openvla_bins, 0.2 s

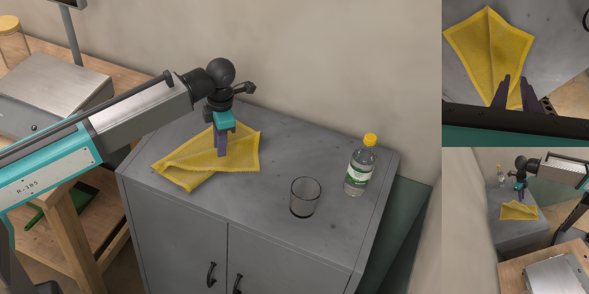R -3 3 1347, -1 68 73, 27 71 -65, 25. Camera 1106, 0 -68 -73

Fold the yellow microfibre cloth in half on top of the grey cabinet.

159 129 131 130 146 147 50
